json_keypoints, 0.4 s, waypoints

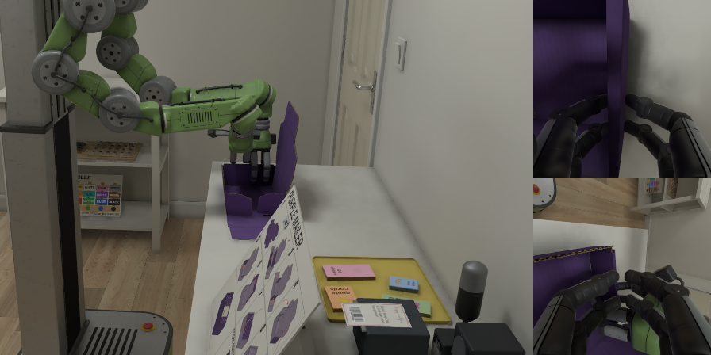R 425 73 117, -5 73 -68, -6 68 74, 5, tips 19 -11 145, 18 11 146, -18 12 146, -18 -9 145. L 488 114 28, 4 -10 -99, -11 99 -11, 7, tips 18 10 144, 18 -13 144, -18 -13 144, -18 9 144. Base. Camera 473 -1681 689, 2 94 -34, 100 0 5
{"right": {"points": [430.8, -14.9, 198.2, 425.9, 64.6, 107.5, 424.4, 81.7, 126.1], "thumb": [18.9, -10.5, 145.3], "index": [18.4, 10.8, 146.2], "middle": [-18.4, 11.6, 146.2], "ring": [-18.4, -9.2, 145.2]}, "left": {"points": [483.1, 126.5, 147.2, 486.2, 127.5, 26.5, 489.2, 100.6, 29.4], "thumb": [18.4, 10.0, 144.3], "index": [18.4, -13.2, 143.6], "middle": [-18.4, -12.9, 144.0], "ring": [-18.4, 8.9, 143.6]}, "base": [0.0, 0.0, 0.000]}

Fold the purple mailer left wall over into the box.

{"right": {"points": [447.6, -58.5, 235.1, 444.4, -10.7, 123.9, 442.1, 16.8, 140.4], "thumb": [18.8, -14.2, 146.4], "index": [18.4, 13.8, 146.3], "middle": [-18.4, 14.2, 146.4], "ring": [-18.4, -14.1, 146.1]}, "left": {"points": [484.4, 113.7, 135.2, 485.6, 124.8, 15.1, 488.2, 100.6, 15.3], "thumb": [18.4, 8.8, 143.9], "index": [18.4, -11.3, 143.2], "middle": [-18.4, -7.9, 142.2], "ring": [-18.4, 5.7, 142.6]}, "base": [0.0, -0.1, 0.000]}
